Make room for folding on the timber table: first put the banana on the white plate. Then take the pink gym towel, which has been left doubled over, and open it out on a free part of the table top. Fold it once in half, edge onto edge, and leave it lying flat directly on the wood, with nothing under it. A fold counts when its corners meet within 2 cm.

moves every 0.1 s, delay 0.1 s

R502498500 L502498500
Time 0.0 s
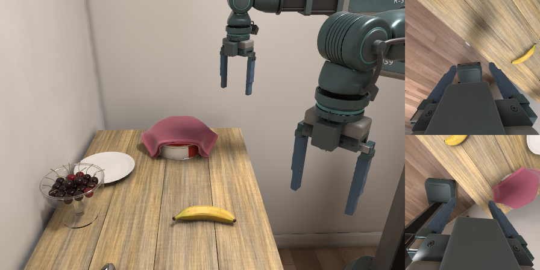C527 R524583483501600500426501567080e548520485 L548583357500600501426500567080e571520368

R500498495500502500500 L500498503501502501500
R496498488500505500500 L497498506503505502493
R491498479500509500500 L494498511506509504500
R488498471500513501497 L491497515508513506489
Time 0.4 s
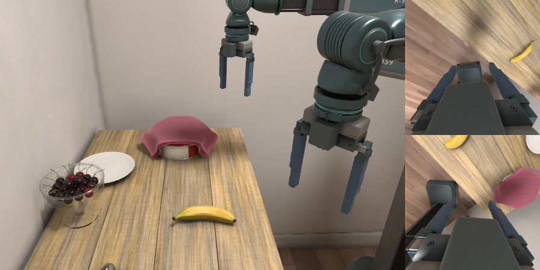C527 R522583480501600500429501570080e547520483 L547583358499600504429497570080e571520368

R486498466500515501500 L490496518509515508500
R485498465500516500495 L490495518509515509492
R485498465500516500500 L490493518509515509500
R485498465499516500495 L489492518508515509496
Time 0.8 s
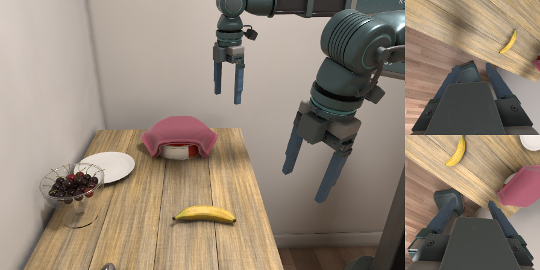C527 R516583466501600500446500584075e541520472 L542582366489598517447480582063e571520366

R485498465499516501500 L489491519508514510500
R485498465500515501500 L489490519507514511495
R486499465500515500500 L490489518507514511500
R486499466499516500497 L490488518507514512496
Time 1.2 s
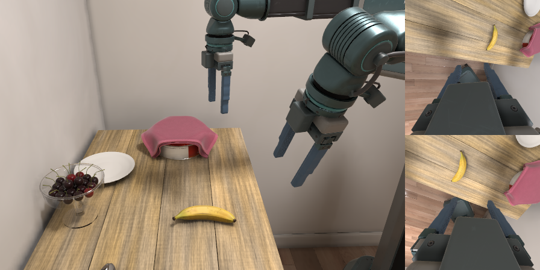C527 R509583451500600501467499594074e534520459 L537579373480593531470464588054e571520366

R485498466499516500500 L489487518507514512500
R485498465500516501500 L490486518506514513500
R487498469500514501500 L491487515505511511500
R491498476500510500500 L494489512504508509500
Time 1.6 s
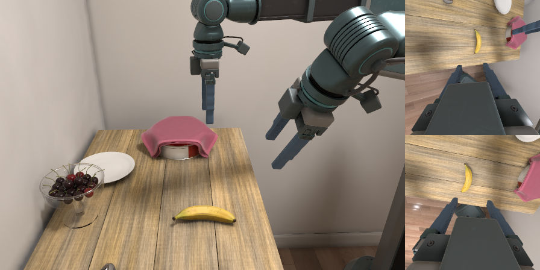C527 R502583436500600501490499599071e527520446 L532574381472585544495453588050e571520365

R495498486499506500500 L497492508503505506500
L500495504501503503497
hold
hold
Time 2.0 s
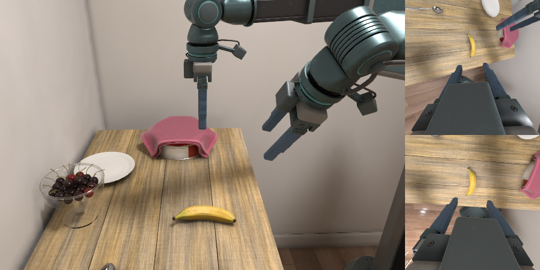C527 R500583431500600500497500600071e523520440 L530572383469582548504451587050e572520365

hold
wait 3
L502498500
L503498500
hold
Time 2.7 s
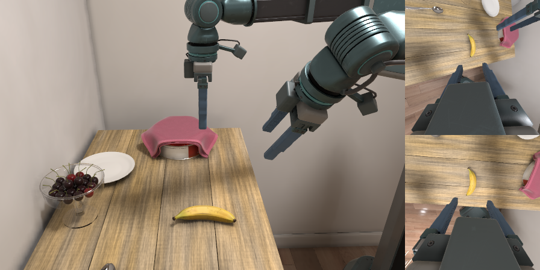C527 R500583431500600500497500600071e523520440 L530572383469582548504451587047e572520365

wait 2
R502499500
R502502500e499504499 L501501500e499504499
R501507500e499509499 L501506500e499509499
R501512500e499514499 L502512500e500514499
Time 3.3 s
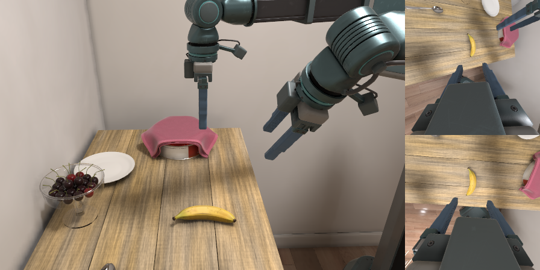C527 R500583431500600500497500600071e523520441 L530572383469582548504451587047e572520365

R501517500e499518499 L502517500e500518500
R502522500e500521499 L502521500e499521500
R502526500e499523499 L501525501e498523502
R502528500e499523499 L501527501501500500500e497523503
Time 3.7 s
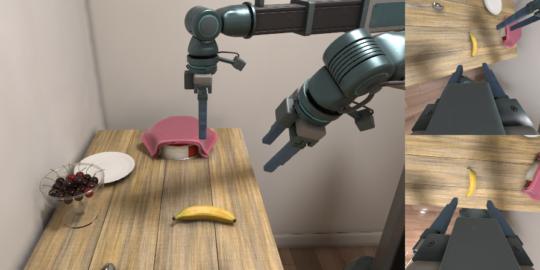C527 R500591431500600500497500600071e523528440 L530580383469582548504451587047e572528365

R501528500e499523499 L501527500e498523502
R501527500e499522499 L502525500e499522500
R501528500e499523499 L502525500e500523501
R502528501e500523499 L502525500e500523501
